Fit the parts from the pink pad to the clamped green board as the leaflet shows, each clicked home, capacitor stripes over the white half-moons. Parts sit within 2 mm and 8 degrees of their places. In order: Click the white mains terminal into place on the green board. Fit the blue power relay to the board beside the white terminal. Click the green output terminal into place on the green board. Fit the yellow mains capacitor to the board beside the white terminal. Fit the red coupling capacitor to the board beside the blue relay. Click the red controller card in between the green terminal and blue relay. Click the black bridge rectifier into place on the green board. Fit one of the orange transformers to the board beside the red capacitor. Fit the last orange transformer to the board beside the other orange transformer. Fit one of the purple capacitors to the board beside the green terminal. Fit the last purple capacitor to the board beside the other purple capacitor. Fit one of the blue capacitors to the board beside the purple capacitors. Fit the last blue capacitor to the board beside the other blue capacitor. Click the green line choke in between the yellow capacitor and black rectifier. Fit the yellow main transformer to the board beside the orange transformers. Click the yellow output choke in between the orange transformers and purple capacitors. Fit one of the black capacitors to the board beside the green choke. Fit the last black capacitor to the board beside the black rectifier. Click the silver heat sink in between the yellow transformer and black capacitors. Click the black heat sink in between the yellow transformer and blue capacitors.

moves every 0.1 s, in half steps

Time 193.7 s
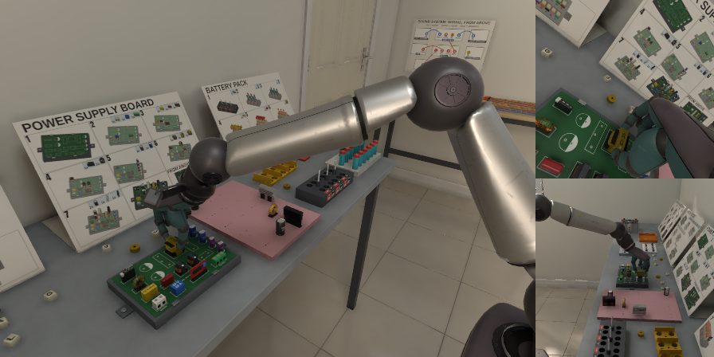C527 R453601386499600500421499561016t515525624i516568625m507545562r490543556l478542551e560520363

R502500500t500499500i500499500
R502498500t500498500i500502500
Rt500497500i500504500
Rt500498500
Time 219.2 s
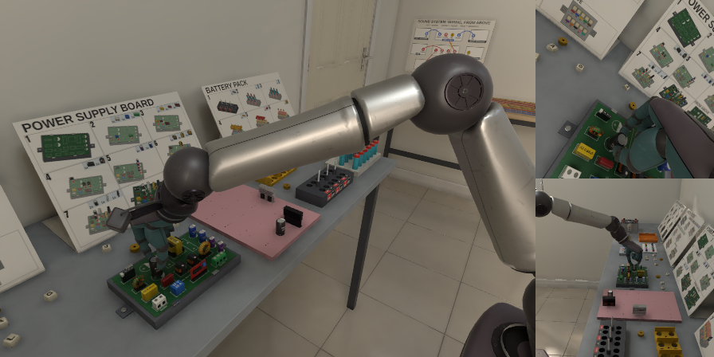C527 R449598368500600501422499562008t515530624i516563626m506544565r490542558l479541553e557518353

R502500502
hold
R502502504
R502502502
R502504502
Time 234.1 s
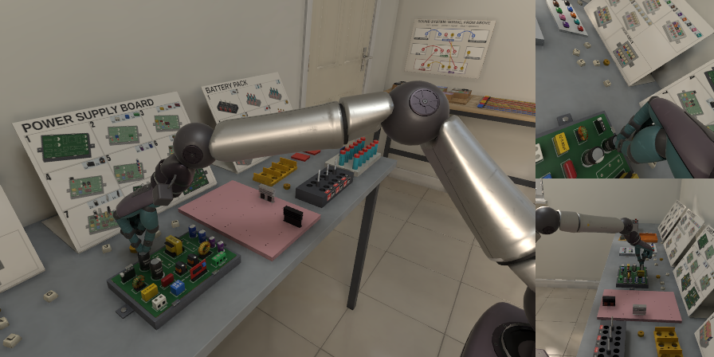C527 R441596374497600501400497504000t515540625i517550625m506543572r490540564l479539558e558530375

R504520500t501512496i502489496m500500497r500500497l501500497
Rt501505498i501498499m500500497r500500497l500500498
Rt501506498i501497499r500501499l500501499
Rt501505498i501497499m501500500
Rt501506498m500500501r500500501l500500501
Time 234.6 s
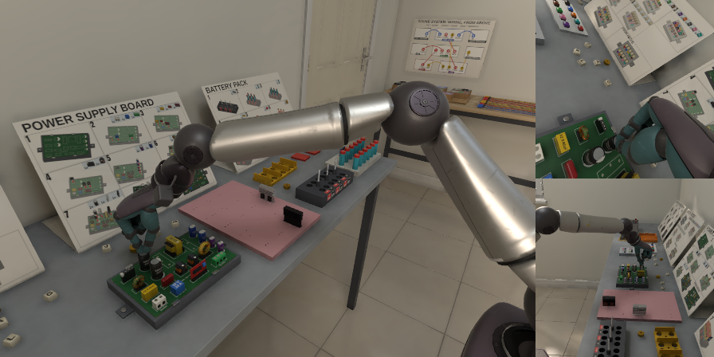C527 R442596374497600501400497504000t514540624i518550625m507543569r490541561l479540556e558530375

Rt501507497i501496498
Rt501508497i501495498m500500499r499500500l501500500
R504508500r499501499l500500499
R504496502t501510496i501494497m500500498r500500498l500500498
R508482505500502500500t501501499i500502500m500501500r500500499l500500499
R515470515500504500500t500482501i498524504m500500503r500500502l500500502
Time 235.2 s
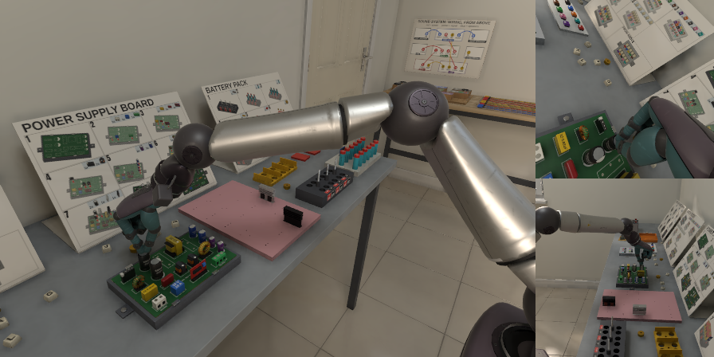C527 R442596374498600501400498504000t514539624i519549625m506544568r490541560l478540555e558530375

R537466540500510500500t500470500i499537502m500500506r500500504l501499504
R558472566498516500500t500472500i498533500l501499504e551474517
R578482587498522500500i498518497r500500502e566470522
R587490601500524500500t500494500i498506498m500500501r500500502
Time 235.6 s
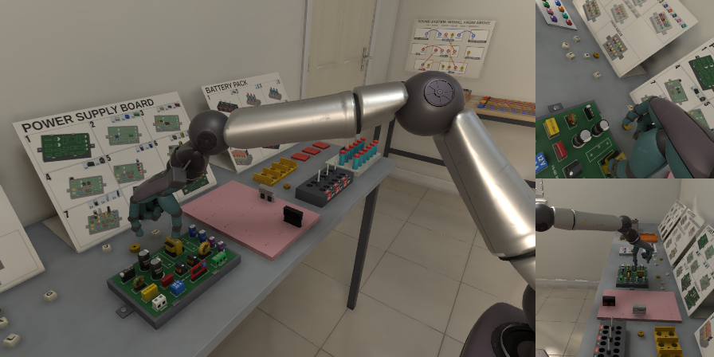C527 R449592382498600500401498512040t514509624i516584627m506544574r490541564l479539559e565525376

R591494605500526498500t500499500i499501499l500500501
R593496606500526498500
R593498606500526498500i500499500
R593498606500526500500t500501500
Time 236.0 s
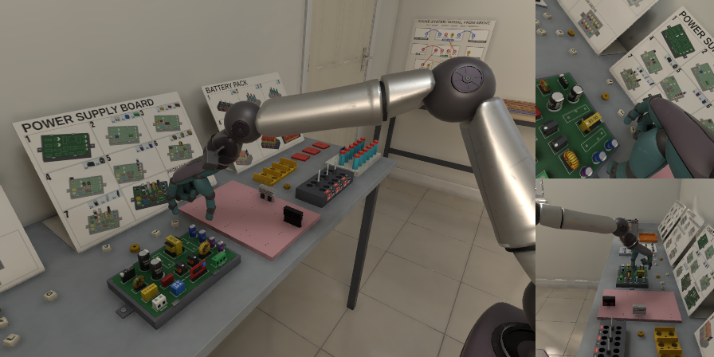C527 R463591399498600500403498526041t514508624i515585626m506544574r490541566l479539560e576520378

R593498606500526498500i500499500
R593500606500526498500e557490512
R593500606500526498500i500499500
R593500606500526500500
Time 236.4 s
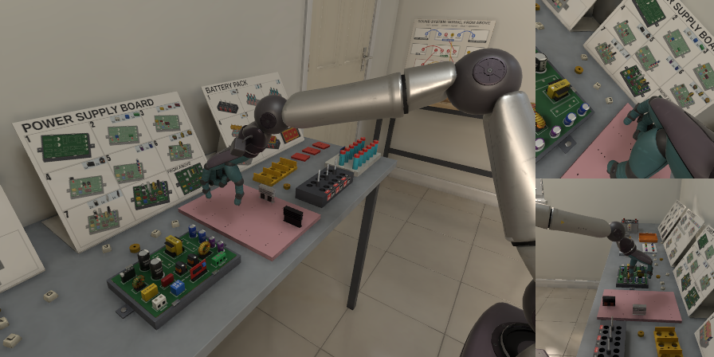C527 R477591416499600500408499539040t515509624i515584626m506544574r490541566l479539560e586518380

R591500606500526500500
R591502606500526500500
R591504605498526498500
R589508601498526498500
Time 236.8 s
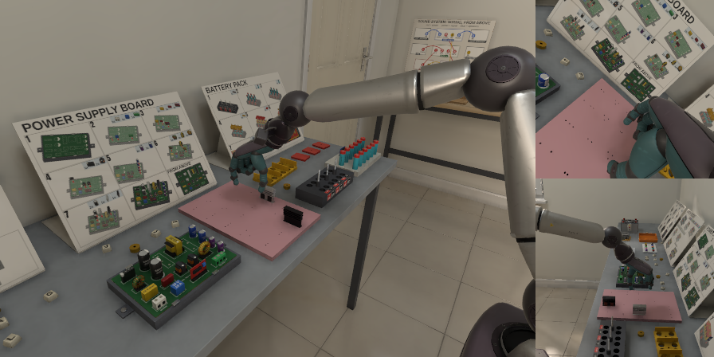C527 R491592433499600500414499552040t514509624i515584626m506544574r490541566l479539560e593517381

R573516584500522498500
R554520561500516500500
R532518536
hold
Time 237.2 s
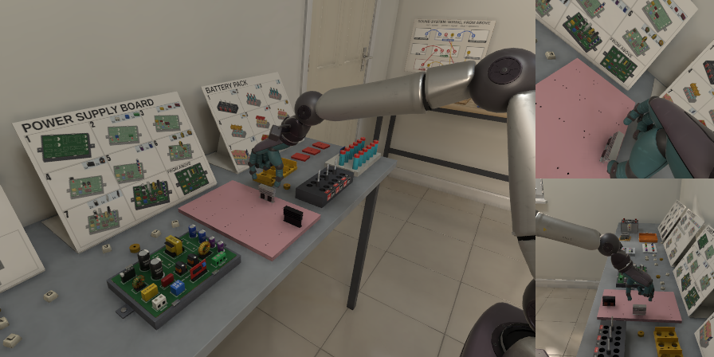C527 R501595444500600500420500560040t514509624i515584626m506544574r490541566l479539560e596518383

hold
hold
hold
hold
R500510498e501506508
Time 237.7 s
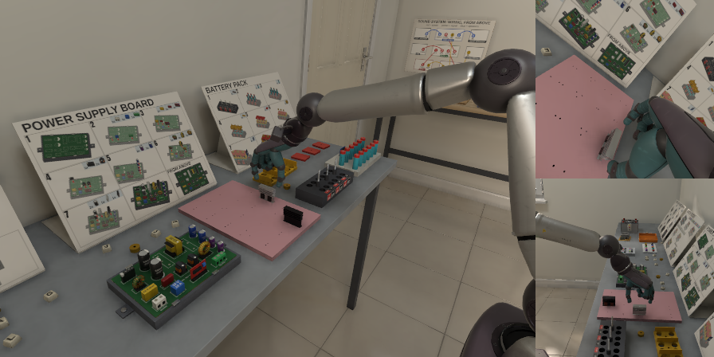C527 R501595445500600500420500561040t514509624i515584626m506544574r490541566l479539560e596518383

R500522498e499508510
R502532498e497510512
R502532498e495508510
R502522498e494506506
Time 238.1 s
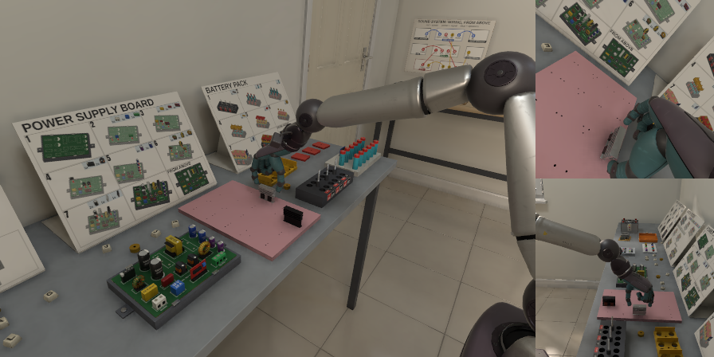C527 R501600445500600500420500561040t514509624i515584626m506544574r490541566l479539560e596520385

Re496504504
R502504500
Rt501505501i500496500
hold
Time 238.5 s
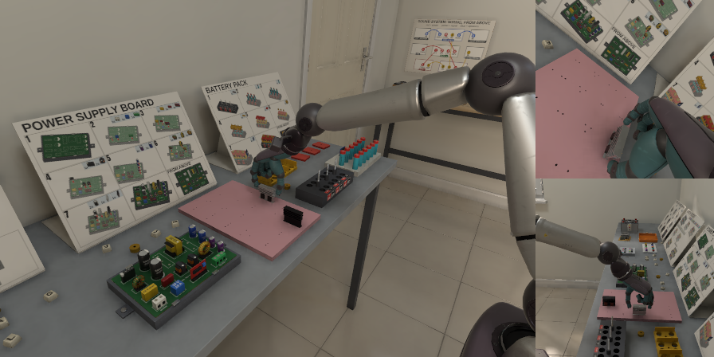C527 R501601445500600500420500561038t515510624i515583626m506544574r490541566l479539560e596520385

Ri500496500
Rt500503500i500495500
Ri500495500
Rt500503500i500494500
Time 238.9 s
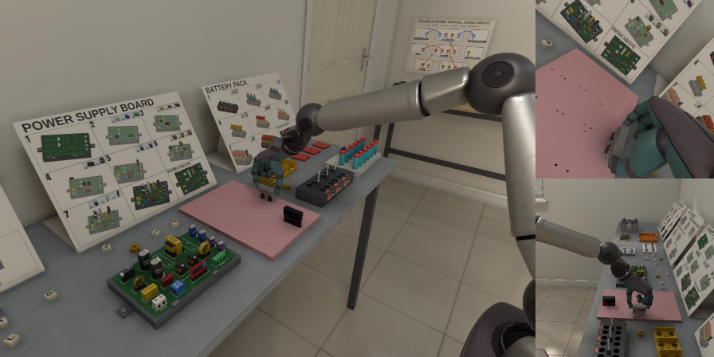C527 R501601445500600500420500561031t515514625i515577626m506544574r490541566l479539560e596520385

Rt500502499i500497499
Rt500507499i500493499m500500498r500500499l500500498
Rt501512498i501489498m500500497r500500497l501500497
Rt501513498i501488498m500500497
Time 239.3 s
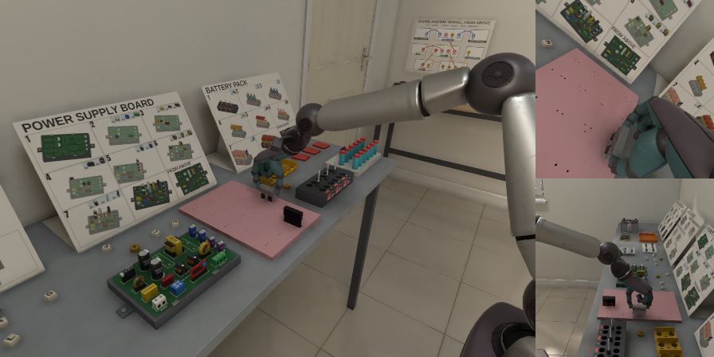C527 R501601445500600500420500561029t515515624i515576625m506544572r490540564l479539558e596520385

R502496498t501514498i502486498m500500497r500500497l501501497
R500478498m500500497r500500497
R496454492i501486498m500500497l500500498
R480428475m500500497r500500497l500500498
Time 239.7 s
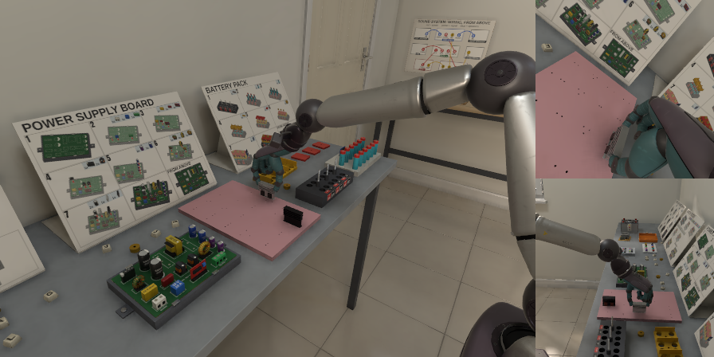C527 R501597445500600500421500561029t515516624i515575626m506544568r490540561l479539555e596519385

R463414450500502500500
R441422422m500500497r500501497l500501498
R426438402
R415460391m500500497r500501498l500501498e453478453
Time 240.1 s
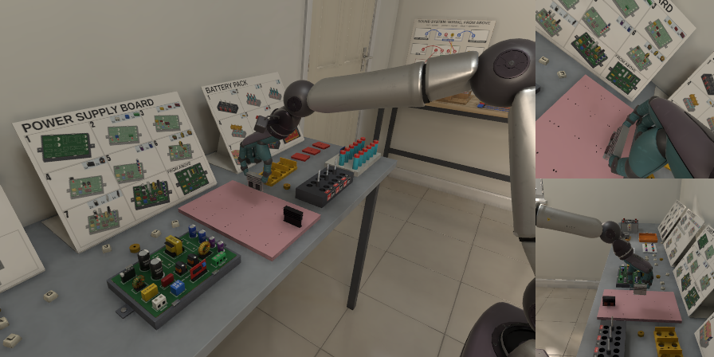C527 R492586433500600500421500561029t515516624i515575625m506544565r490541558l478540552e592514378

R411474385502502500500e447484457
R408486382
R408492380502502502500t500514498m500501499r499501499l500501499
R408496382500502502500
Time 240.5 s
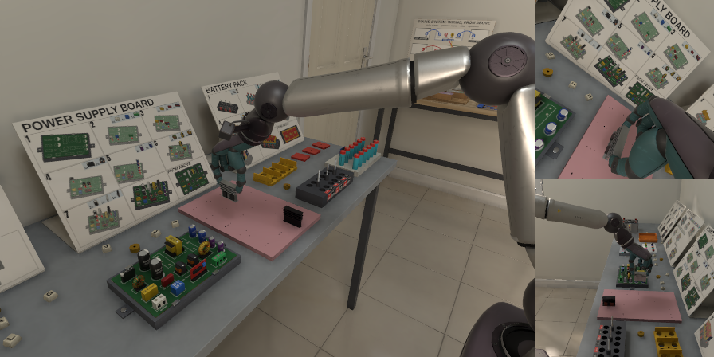C527 R477584415500600501422499562029t515516624i515575625m506544563r490542556l478542551e583512371

R408496382500502502500
R408498382500502502500
R408500380
R408500380502502502500e428520464
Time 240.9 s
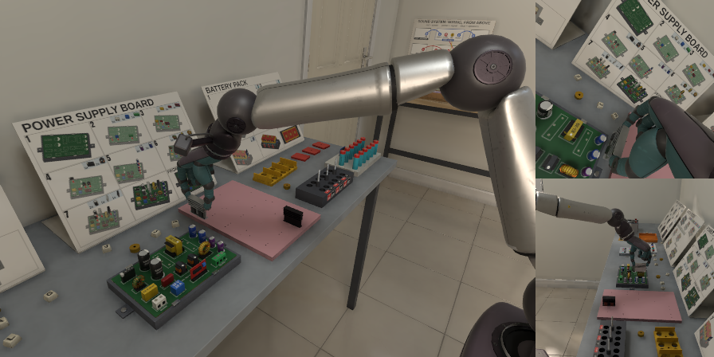C527 R462584396499600501422499563029t515516624i515575625m506545562r490542556l478542551e573513364

R412506383
R426526400500502502500
R441550422500502502500
R463566450
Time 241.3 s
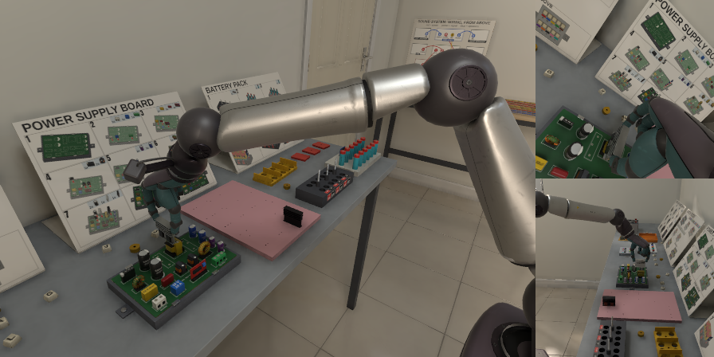C527 R450589381498600501423498564029t515516624i515575625m506545562r490542556l478542551e562517359

R482568475
R495548490
hold
hold
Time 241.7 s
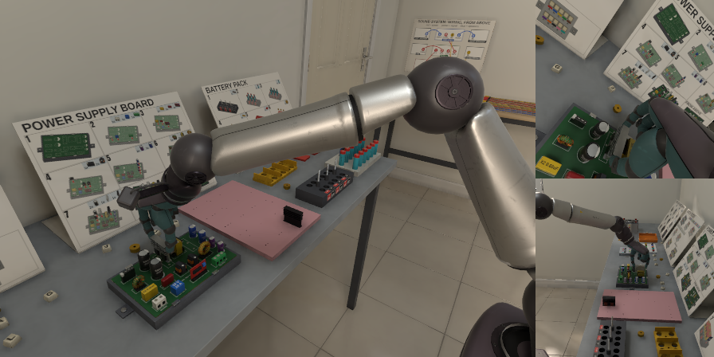C527 R448596379498600501423498564029t515516624i515575625m506545562r490542556l478542551e558519358

hold
hold
hold
R502500500498496500500
R502504500496492500500
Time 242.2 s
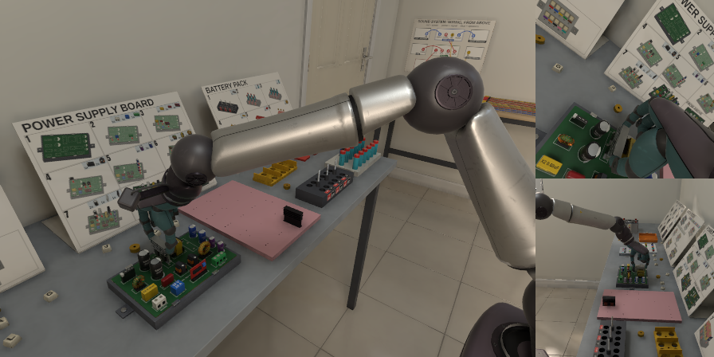C527 R448597379498600501422498563029t515516624i515575625m506545562r490542556l478542551e558519358

hold
hold
hold
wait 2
R504500502
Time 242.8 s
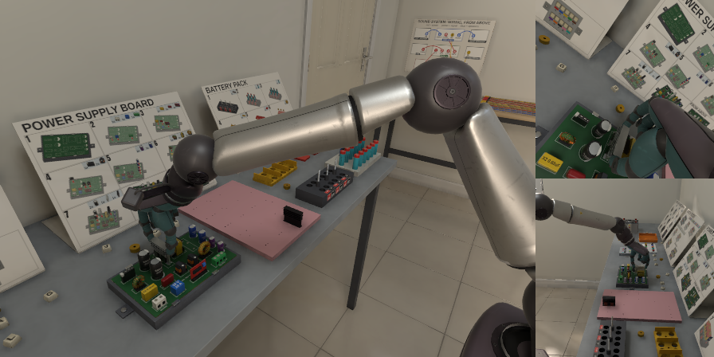C527 R448597378498600499421499561029t515516624i515575625m506545562r490542556l478542551e558520360

R504500504
R504502504
R502502504
R502504502
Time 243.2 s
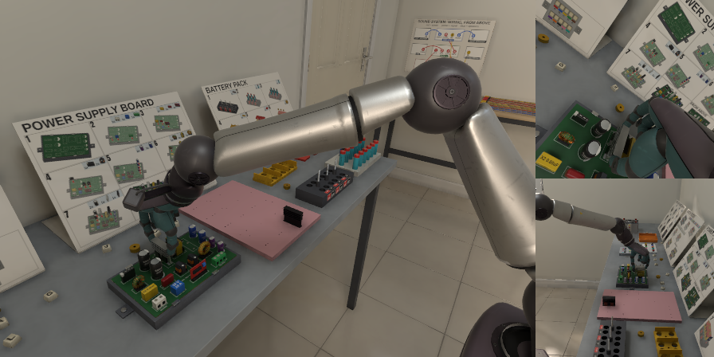C527 R449598379498600499421499561029t515516624i515575625m506545562r490542556l478542551e558520360

hold
R504502500
hold
hold
